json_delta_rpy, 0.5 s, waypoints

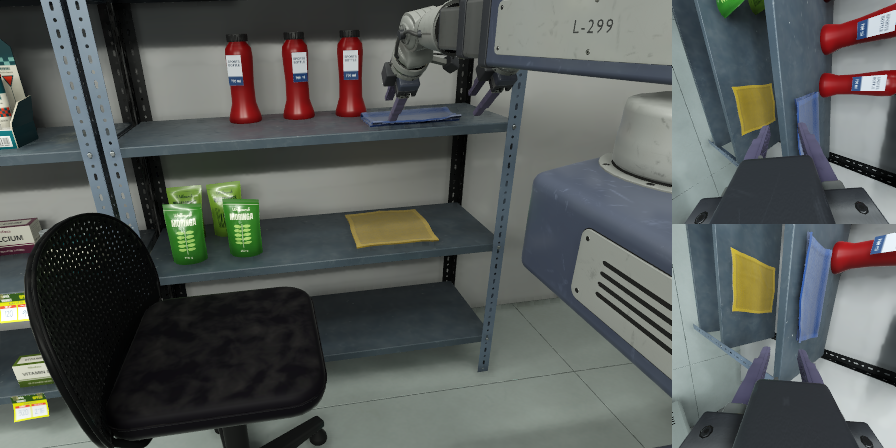R 715 53 871, 77 0 -64, 64 0 77, 40. L 715 248 871, 77 0 -64, 64 0 77, 40. Camera -247 513 1028, 91 -13 -40, -15 -99 -3

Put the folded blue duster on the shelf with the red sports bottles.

{"done": true}
